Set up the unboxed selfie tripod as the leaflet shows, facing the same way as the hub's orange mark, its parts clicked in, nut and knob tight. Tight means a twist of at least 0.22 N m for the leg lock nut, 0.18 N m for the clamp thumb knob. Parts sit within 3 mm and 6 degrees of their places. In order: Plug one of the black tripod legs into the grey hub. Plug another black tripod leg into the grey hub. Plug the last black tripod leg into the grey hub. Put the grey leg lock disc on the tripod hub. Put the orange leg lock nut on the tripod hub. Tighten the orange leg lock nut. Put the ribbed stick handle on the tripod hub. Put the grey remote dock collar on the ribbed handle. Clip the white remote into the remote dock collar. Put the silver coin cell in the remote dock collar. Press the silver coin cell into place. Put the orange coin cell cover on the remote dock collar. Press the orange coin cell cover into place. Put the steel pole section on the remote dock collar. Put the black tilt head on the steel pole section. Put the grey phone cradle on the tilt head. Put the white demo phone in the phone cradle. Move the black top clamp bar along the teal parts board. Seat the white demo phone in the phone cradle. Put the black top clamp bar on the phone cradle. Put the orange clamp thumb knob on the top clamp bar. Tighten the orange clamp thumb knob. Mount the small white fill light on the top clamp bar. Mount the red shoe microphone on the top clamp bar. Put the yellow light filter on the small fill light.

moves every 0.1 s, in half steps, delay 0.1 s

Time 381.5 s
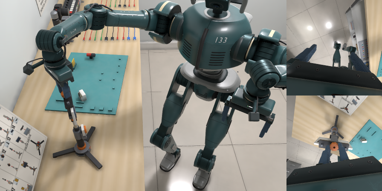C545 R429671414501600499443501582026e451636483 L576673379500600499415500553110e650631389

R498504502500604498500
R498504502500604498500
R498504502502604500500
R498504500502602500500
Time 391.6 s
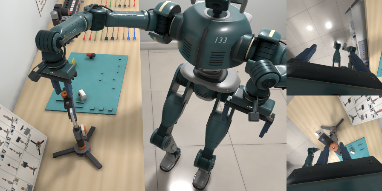C545 R429672414501600500403501526035e451637483 L576673379500600499415500553110e650631389

R500500500500396500500
R500500500500396500500
R500500498500396502500e502496500
R500500500500396502500
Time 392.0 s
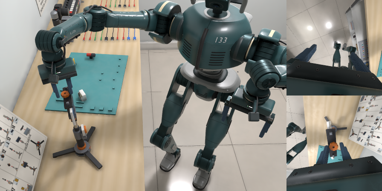C545 R429672414501600500412501452035e451638483 L576673379500600499415500553110e650631389

R500500500500396500500
R500500500500396500500
R500500500500396500500
R500500500500398502500
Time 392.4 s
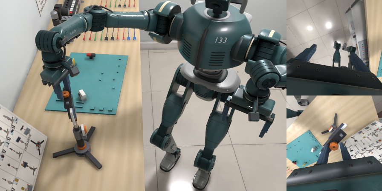C545 R429672414501600500471500404035e451638483 L576673379500600499415500553110e650631389

R500500500500396502500
R500500500500418500500
R500500500500460500500
R500500500500490500500
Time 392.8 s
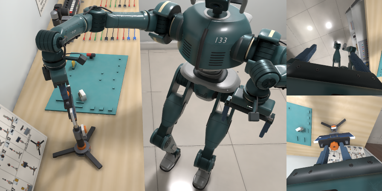C545 R429672414501600499540499408035e451638483 L576673379500600499415500553110e650631389

hold
R500500500500500500465
hold
hold
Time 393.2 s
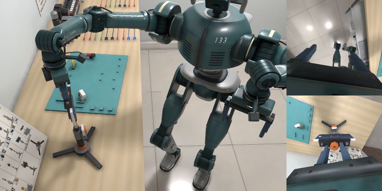C545 R429672414501600499544499410030e451638483 L576673379500600499415500553110e650631389

hold
R500502500500524500500
R500502500500564500500
R500504500500594498500
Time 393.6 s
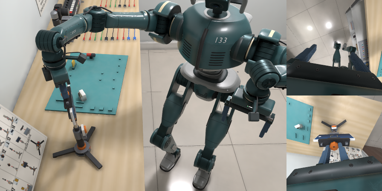C545 R429672414500600499532499405027e451638483 L576673379500600499415500553110e650631389

R500506500500604498500
R498506500500604498500e500494502
R498506500500604500500
R498506500500604500500
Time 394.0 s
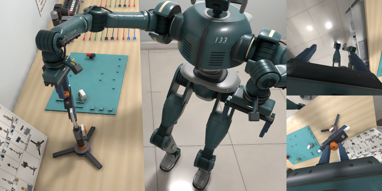C545 R429672414501600500468500405027e451638483 L576673379500600499415500553110e650631389

R498506498500604500500
R498506498500604500500
R498506498500604500500
R498506500500606500500
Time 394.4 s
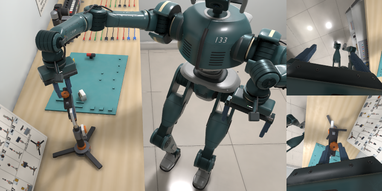C545 R429672414501600500411501454027e451637483 L576673379500600499415500553110e650631389

R498506500500604500500
R496506500500604500500
R496506500500604500500
R496506500500606502500e500492506
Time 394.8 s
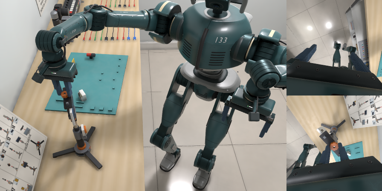C545 R429672414502600500404502528027e451637483 L576673379500600499415500553110e650631389

R496506500502604502500
R496506500502604500500
R496506500502604500500
R498506502502604500500
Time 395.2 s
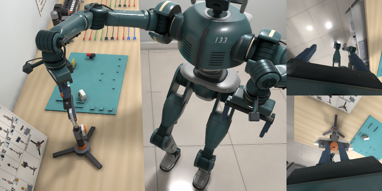C545 R429672414501600499451502587026e451636483 L576673379500600499415500553110e650631389

R498506502502604500500
R498506502502604500500
R498506502502604498500
R498506502502604498500
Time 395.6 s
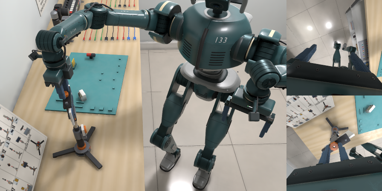C545 R429672414501600499526501597026e451635484 L576673379500600499415500553110e650631389

R498504500502604498500
R500504500502604500500e504490500
R500504500502604500500
R498506502500580500500
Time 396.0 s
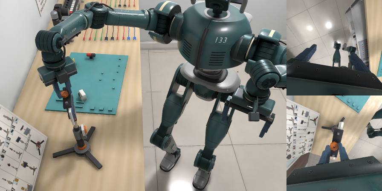C545 R429672414500600500590500543026e452634483 L576673379500600499415500553110e650631389

R498506500500542500500
hold
hold
hold
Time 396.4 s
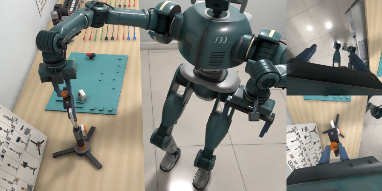C545 R429672414501600500599500517026e452633483 L576673379500600499415500553110e650631389

R500500500500500500500
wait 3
R498500500500500500510
R498500500500500500508
hold
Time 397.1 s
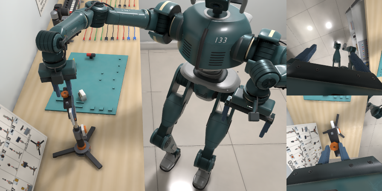C545 R429672414501600500599499516033e452633483 L576673379500600499415500553110e650631389

hold
R500502500500482500500
R500502500500444500500
R500502500500410500500
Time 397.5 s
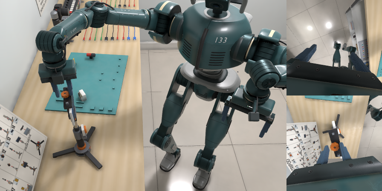C545 R429672414501600500596499526034e452633483 L576673379500600499415500553110e650631389

R498500500500398500500
R498498500500396500500
R500498500500396502500
R502500500500396502500
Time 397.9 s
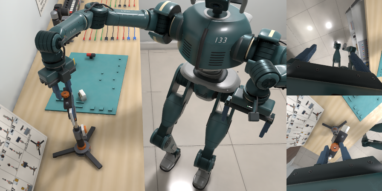C545 R429672414501600500553500585034e452635483 L576673379500600499415500553110e650631389

R500500500500396500500
R500500500500396500500
R500500500500394500500
R500500500500396502500
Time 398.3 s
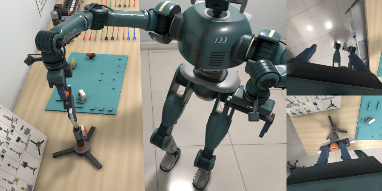C545 R429672414501600500479500598034e451636483 L576673379500600499415500553110e650631389

R500500500500396502500
R500500500500396500500
R500500500500396500500
R500500500500396500500
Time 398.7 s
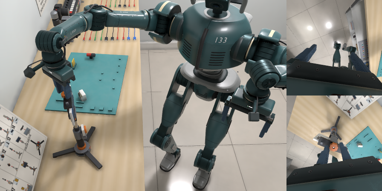C545 R429672414501600500417501556034e451637483 L576673379500600499415500553110e650631389

R500500500500396500500
R500500500500396500500e502496504
R500500500498396502500
R500500500498396502500
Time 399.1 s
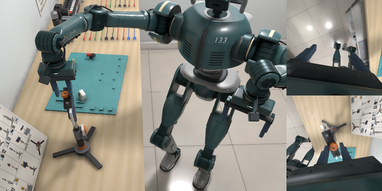C545 R429672414501600500402501482034e451637483 L576673379500600499415500553110e650631389

R500502500500396500500
R500500500502396500500
R500500500500398502500
R500500500500396502500
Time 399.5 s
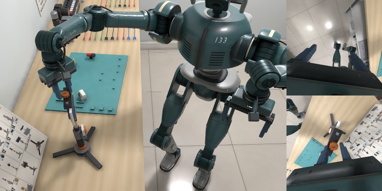C545 R429672414501600500442500419034e451638483 L576673379500600499415500553110e650631389

R500500500500396500500
R500500498500396500500
R500500500500396500500
R500500500500412502500
